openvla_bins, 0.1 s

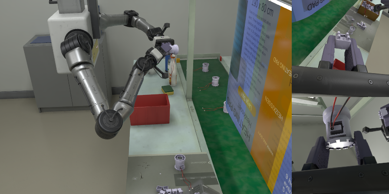R 95 -230 1459, 66 -54 52, -34 41 85, 48. L 124 -266 1657, 40 63 -66, -90 14 -41, 21. Base. Camera 1712, -4 -88 -47

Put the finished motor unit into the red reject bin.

126 131 134 112 125 125 104 123 121 138 128 128 128 0 128 128 128
